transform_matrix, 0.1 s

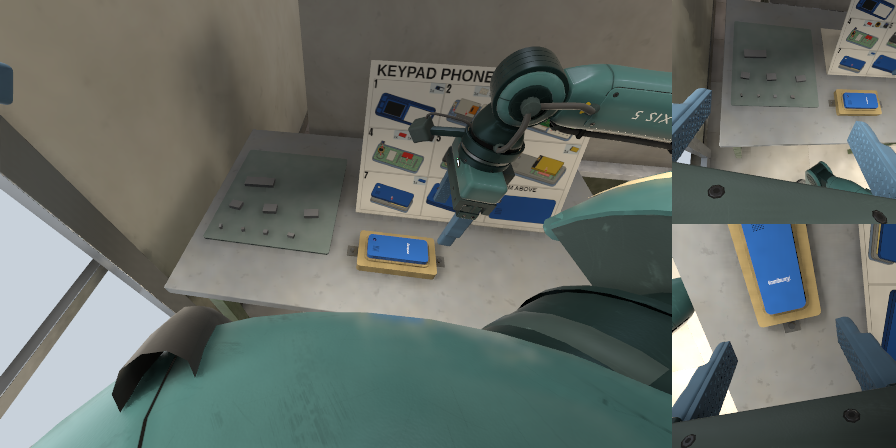R 284 -312 139, 5 8 -100, 83 -55 0, 80. L 350 115 419, 50 -54 -68, -71 -70 3, 110. Base. Head -25 52. Camera 97 -32 487, 56 -26 -79, -42 -91 0
right matrix: 0.553 0.832 0.050 0.284 0.828 -0.555 0.081 -0.312 0.095 -0.003 -0.995 0.139; gripper: 0.080
left matrix: 0.492 -0.711 0.503 0.350 -0.469 -0.703 -0.535 0.115 0.734 0.027 -0.679 0.419; gripper: 0.110
base: 0.000 0.000 0.000
head: -0.436 0.908

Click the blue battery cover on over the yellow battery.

done
